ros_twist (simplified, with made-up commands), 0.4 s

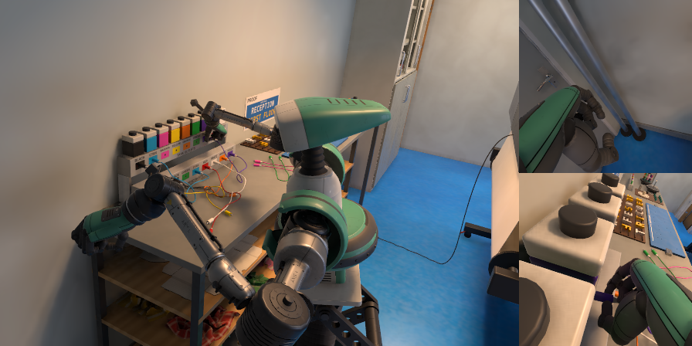R 536 -690 140, 31 -14 -94, -41 -91 0, 0, tips 15 37 105, 18 58 107, 6 46 62, -10 43 55, -22 42 50. L 486 340 226, 24 -12 -96, -89 -42 -18, 13, tips 17 -27 107, 17 -67 108, 6 -44 74, -10 -40 66, -21 -39 60. Base. Camera 60 1032 756, 12 -91 -39, -98 -17 9

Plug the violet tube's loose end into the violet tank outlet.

right_twist: {linear: {x: 0.007, y: -0.002, z: 0.000}, angular: {x: 0.00, y: 0.00, z: -0.05}}
right_gripper: {position: 0.000}
right_thumb: {thumb_x: 0.000, thumb_y: 0.000, thumb_z: 0.000}
right_index: {index_x: 0.000, index_y: 0.000, index_z: 0.000}
right_middle: {middle_x: 0.000, middle_y: 0.000, middle_z: 0.000}
right_ring: {ring_x: 0.000, ring_y: 0.000, ring_z: 0.000}
right_little: {little_x: 0.000, little_y: 0.000, little_z: 0.000}
left_twist: {linear: {x: 0.000, y: 0.000, z: 0.000}, angular: {x: 0.00, y: 0.00, z: 0.00}}
left_gripper: {position: 0.013}
left_thumb: {thumb_x: 0.000, thumb_y: 0.000, thumb_z: 0.000}
left_index: {index_x: 0.000, index_y: 0.000, index_z: 0.000}
left_middle: {middle_x: 0.000, middle_y: 0.000, middle_z: 0.000}
left_ring: {ring_x: 0.000, ring_y: 0.000, ring_z: 0.000}
left_little: {little_x: 0.000, little_y: 0.000, little_z: 0.000}
cmd_vel: {linear: {x: 0.000, y: 0.000}, angular: {z: 0.000}}
